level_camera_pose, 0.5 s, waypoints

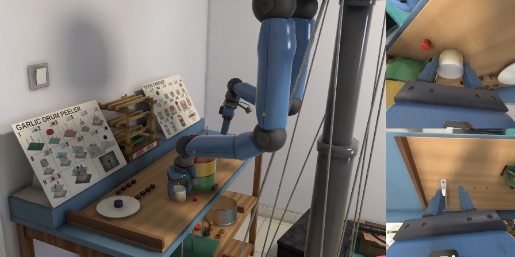R 166 546 1713, -17 98 4, -23 0 -97, 38. L -38 656 1282, -12 94 31, -94 0 -34, 58. Base. Camera 1480, 1 30 95, 100 -3 0
R541636678483598504477500403038 L491664570488594531406500466058 B500500500

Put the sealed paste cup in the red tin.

L497643566490596527408501462049
